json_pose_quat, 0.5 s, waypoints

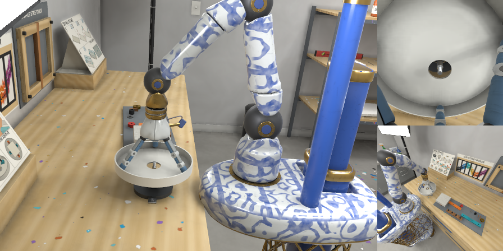R 372 18 949, 0 1 -100, 0 100 1, 142, tips 0 -105 130, 89 51 136, -89 51 136. Base. Camera 354 994 1475, -7 -92 -38, -100 5 8
{"arm": {"position": [0.372, 0.018, 0.949], "rotation": [0.002, -0.001, -1.000, -0.004], "gripper": 0.142, "thumb": [0.000, -0.105, 0.130], "index": [0.089, 0.051, 0.136], "middle": [-0.089, 0.051, 0.136]}, "base": [0.000, 0.000, 0.000]}

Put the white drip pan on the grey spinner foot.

{"arm": {"position": [0.371, 0.018, 0.918], "rotation": [0.003, -0.002, -1.000, -0.002], "thumb": [0.000, -0.126, 0.108], "index": [0.103, 0.063, 0.112], "middle": [-0.104, 0.062, 0.112]}}
